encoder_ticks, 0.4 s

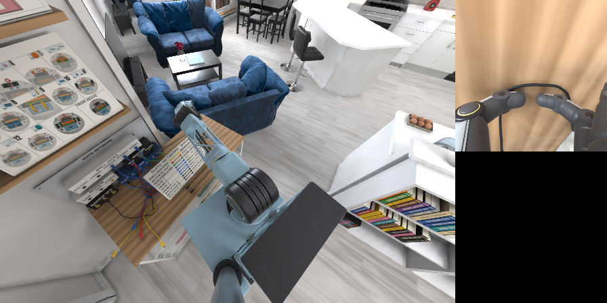R joints 3 93 -34 40 -135 -69 -51, 858 -179 828, -19 15 -97, -92 -36 13, 16, tips 0 -21 158, 30 123 158, 0 18 160, -30 125 157. Torso joints 763. Base. Camera -7 158 1901, 41 -35 -84, -65 -76 0
2086,3110,1666,2504,510,1268,1469,16,0,-21,158,30,123,158,0,18,160,-30,125,157,763,0,0,2048

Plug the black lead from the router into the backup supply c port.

2083,3078,1675,2554,520,1271,1435,16,0,-21,158,30,125,156,0,18,160,-30,125,156,763,0,0,2048
